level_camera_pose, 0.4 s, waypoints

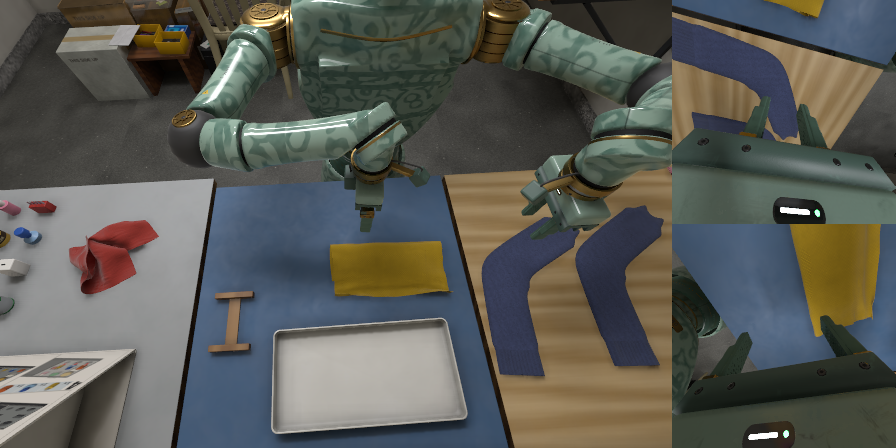R 49 551 326, 0 100 1, -7 1 -100, 96. L 347 499 254, 0 100 -1, -5 1 100, 38. Base. Camera 1453, -2 89 45, 100 2 0
R512638332500600501493501400096 L587625314500600499495501600038 B500500500

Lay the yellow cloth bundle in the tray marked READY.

R512638331 L587625313 B522500514
